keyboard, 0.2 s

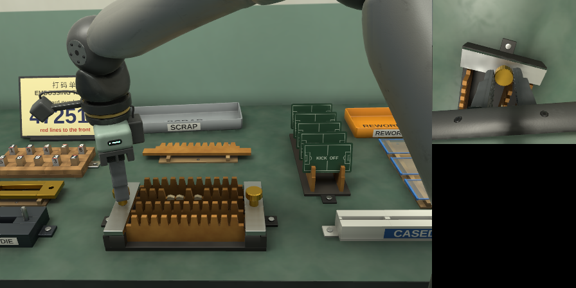R -161 370 566, 0 100 0, -31 0 95, 24. Camera 1239, -1 47 88, 100 3 0

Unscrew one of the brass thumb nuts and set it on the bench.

> r1 q25 x24
